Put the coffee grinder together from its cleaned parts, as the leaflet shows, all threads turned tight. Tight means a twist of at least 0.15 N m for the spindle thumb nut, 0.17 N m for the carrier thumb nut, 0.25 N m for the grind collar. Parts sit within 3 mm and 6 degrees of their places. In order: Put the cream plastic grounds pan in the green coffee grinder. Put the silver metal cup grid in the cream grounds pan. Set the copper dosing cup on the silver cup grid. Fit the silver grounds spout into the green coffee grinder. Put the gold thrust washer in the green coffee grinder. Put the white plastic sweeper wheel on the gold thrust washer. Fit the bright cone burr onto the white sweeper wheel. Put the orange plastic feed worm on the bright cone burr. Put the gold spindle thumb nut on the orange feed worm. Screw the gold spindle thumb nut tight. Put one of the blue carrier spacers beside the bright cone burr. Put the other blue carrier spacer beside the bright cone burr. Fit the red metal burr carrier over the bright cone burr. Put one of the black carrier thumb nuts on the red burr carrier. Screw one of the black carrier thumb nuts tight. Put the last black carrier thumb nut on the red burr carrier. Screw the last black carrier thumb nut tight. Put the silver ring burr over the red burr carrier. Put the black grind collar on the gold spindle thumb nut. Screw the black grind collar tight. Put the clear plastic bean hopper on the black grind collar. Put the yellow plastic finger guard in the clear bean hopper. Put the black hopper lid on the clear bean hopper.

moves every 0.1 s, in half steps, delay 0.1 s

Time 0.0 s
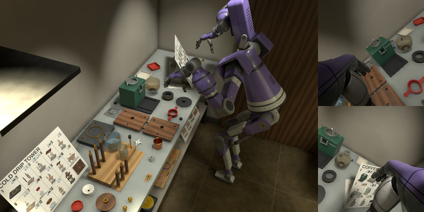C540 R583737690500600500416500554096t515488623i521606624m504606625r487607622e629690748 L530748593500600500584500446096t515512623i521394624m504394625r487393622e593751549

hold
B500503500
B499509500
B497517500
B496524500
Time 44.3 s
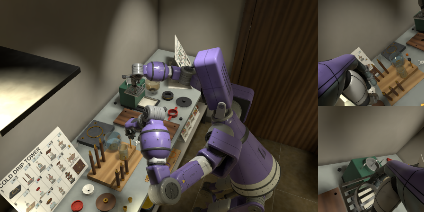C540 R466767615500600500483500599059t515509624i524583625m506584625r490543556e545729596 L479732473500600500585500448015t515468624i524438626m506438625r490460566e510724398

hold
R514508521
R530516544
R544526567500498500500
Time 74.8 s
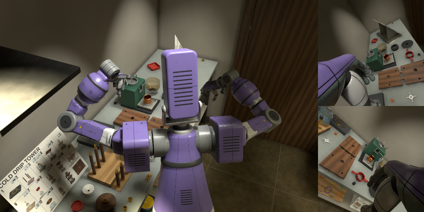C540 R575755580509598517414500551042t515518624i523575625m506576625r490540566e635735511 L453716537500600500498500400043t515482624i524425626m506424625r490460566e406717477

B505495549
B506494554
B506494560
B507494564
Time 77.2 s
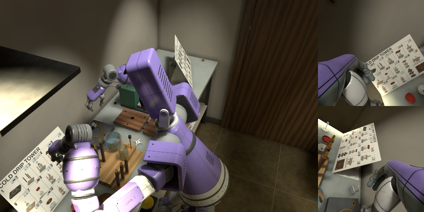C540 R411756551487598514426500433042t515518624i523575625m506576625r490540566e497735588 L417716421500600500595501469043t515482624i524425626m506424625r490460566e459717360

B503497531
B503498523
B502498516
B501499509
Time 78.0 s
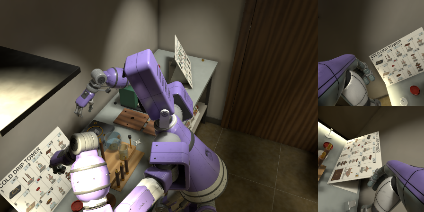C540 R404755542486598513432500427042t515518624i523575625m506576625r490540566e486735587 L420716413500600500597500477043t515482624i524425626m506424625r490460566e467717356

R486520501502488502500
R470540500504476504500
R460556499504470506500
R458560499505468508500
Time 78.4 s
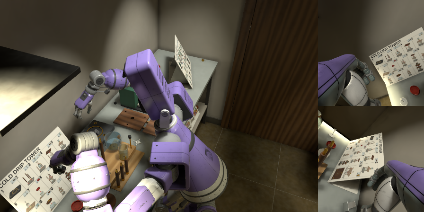C540 R399761542483598513441500419042t515518624i523575625m506576625r490540566e483738584 L420716414500600500597500477043t515482624i524425626m506424625r490460566e467717356

R456564500505464508500
R456562502505464508500
R456560500503464510500
R454562500503464510500
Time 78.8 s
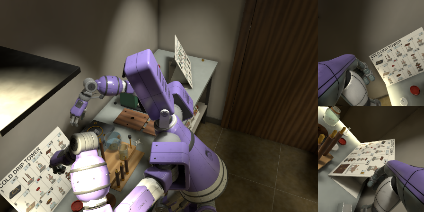C540 R389775542474596510464500407042t515518624i523575625m506576625r490540566e475744578 L420716414499600500597500477043t515482624i524425626m506424625r490460566e467717356

R456560502503466510500
R456564502503464510500
R458572501503466510500
R460584501503470508500
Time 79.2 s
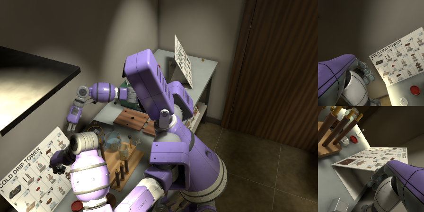C540 R378791542465594502494499400042t515518624i523575625m506576625r490540566e466748567 L420716414499600500597500477043t515482624i524425626m506424625r490460566e467717356

R474588502502480506500
R488584501
R498570502502498502500
R500548500
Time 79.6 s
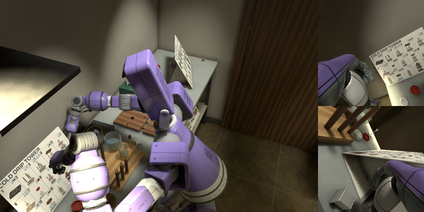C540 R375807542463593499503500400042t515518624i523575625m506576625r490540566e459752557 L420716414500600500597500477043t515482624i524425626m506424625r490460566e467717356

R500526500500500500500
hold
R498500502
hold
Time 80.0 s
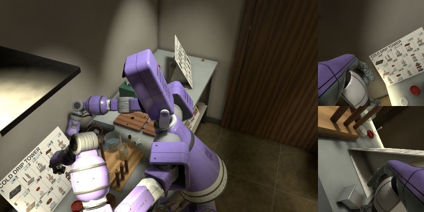C540 R375812542463593498503500400042t515518624i523575625m506576625r490540566e458752555 L420716414500600500597500477043t515482624i524425626m506424625r490460566e467717356

hold
R500516500500498500500
R500534502500496500500
R500542500500496500500
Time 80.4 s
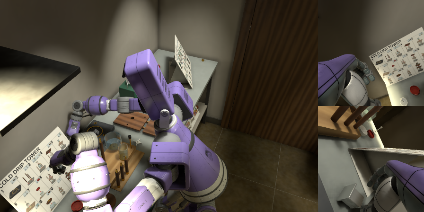C540 R375814542463593498504500400042t515518624i523575625m506576625r490540566e456752552 L420716414500600500597500477043t515482624i524425626m506424625r490460566e467717356

R500540500t500503500i500498500m500497500
R502528498t500505500i500496500m500495500
Ri500496500m500495500
Rt499504500i500496500m500495500
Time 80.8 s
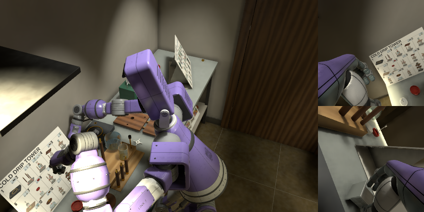C540 R375821542463593497506499400036t516522624i523573625m506572625r490540566e451749545 L420716413500600500597500477043t515482624i524425626m506424625r490460566e467717356

Rt499504500i500496500m500495500
Rt500504500i500496500m500495500
Rt500504500i500496500m500495500
Rt500496500i500503500m500505500
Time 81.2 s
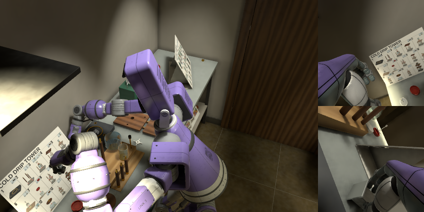C540 R375821542463593498506500400026t515526625i523567625m506567626r490540566e451749545 L420716414500600500597500477043t515482624i524425626m506424625r490460566e467717356

R500498500t500492500i500507500m500509500
R500494500t500491499m500511499
Rt500496500m500505500
Rm500501500
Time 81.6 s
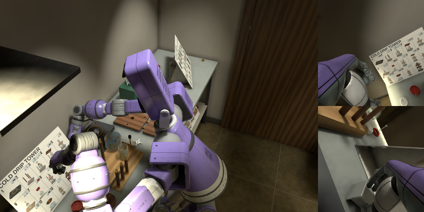C540 R375821542463593498506500400042t515518624i523574625m506576625r490540566e452750547 L420716414500600500597500477043t515482624i524425626m506424625r490460566e467717356

Rt500501500m500498500
Rt500501500
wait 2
R500496500e511510517 L500504500e494508502
Re519522531 L498512500e487522507
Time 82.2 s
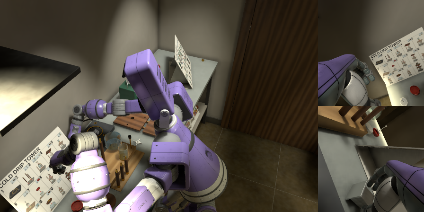C540 R375820542463593498506500400041t515519624i523574625m506575625r490540566e453751548 L420716413499600500597501477043t515482624i524425626m506424625r490460566e466718356

Re521532534 L498518500e479534512
Re519536535 L500522500500500498500e477540512
Re515532531 L500522500e479538512
R500500500e510524523 L500518500e483530509
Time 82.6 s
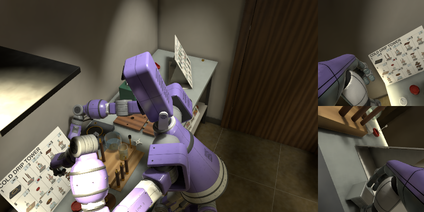C540 R375821542463593498505500400041t515519624i523574625m506575625r490540566e457758555 L420721414500600500597500477043t515482624i524425626m506424625r490460566e462726358

R500502500e505518514 L502512500e487524507
L502502500500500502500e491512507
hold
R500500500
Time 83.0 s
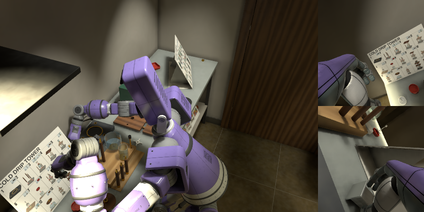C540 R375821542463593498505500400041t515519624i523574625m506575625r490540566e458760557 L420722414499600500597501477043t515482624i524425626m506424625r490460566e460729360

hold
hold
R500508500500496500500
R502514500500492500500t500503500i500498500m500498500
R502518498t500505500i500496500m500495500
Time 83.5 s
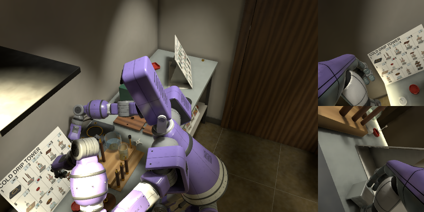C540 R375822542463593497508500400040t515519624i523574625m506574625r490540566e456760555 L420722414499600500597501477043t515482624i524425626m506424625r490460566e460729359

R500518500502498500500i500496500
R500512500t500504500i500496500m500495500
Rt500504500i500496500m500495500
Rt500504500i500496500m500495500
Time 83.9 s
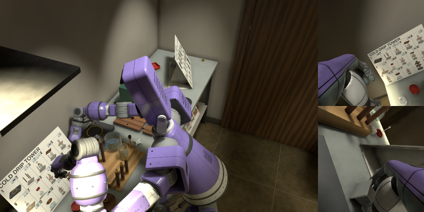C540 R375824542463593497509500400029t515524624i523569625m506568625r490540566e455760553 L420722413499600500597501477043t515482624i524425626m506424625r490460566e460729360

Rt500504500i500496500m500495500
Rt500499500i500496500m500499500
Rt500499500i500495500m500501500
Rt500507499i500498500m500497499
